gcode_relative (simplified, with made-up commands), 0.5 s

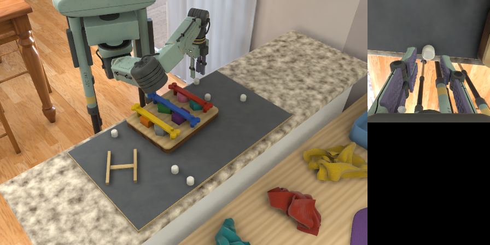R 287 320 71, 0 0 -100, 51 -86 0, 36. Base. Camera 1500 -88 954, -71 20 -68, 28 96 0

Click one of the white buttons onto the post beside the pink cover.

G91 G1 X1.2 Y0.8 Z-32.9
